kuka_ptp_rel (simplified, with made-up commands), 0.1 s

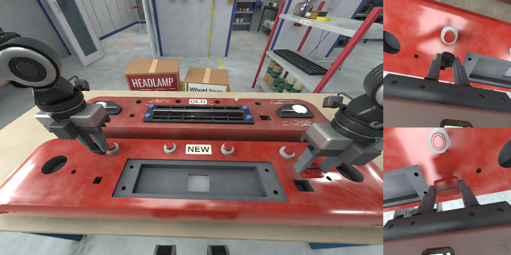R joints 125 81 -118 137 -78 93 -124, 278 -289 55, -6 0 -100, -2 -100 0, 48. L joints 125 64 -120 128 104 -84 57, 333 248 65, -3 0 -100, -3 -100 0, 24. Torso joints 419. Base. Head 0 45. Camera 121 0 348, 71 0 -71, 0 -100 0

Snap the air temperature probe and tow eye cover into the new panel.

R: PTP_REL {A1 -0.95, A2 0.89, A3 -0.55, A4 1.18, A5 -1.46, A6 -0.61, A7 0.37}
R: GRIP(37.8)
L: PTP_REL {A1 0.20, A2 2.43, A3 -0.19, A4 3.79, A5 -0.95, A6 -0.40, A7 1.82}
L: GRIP(0.0)
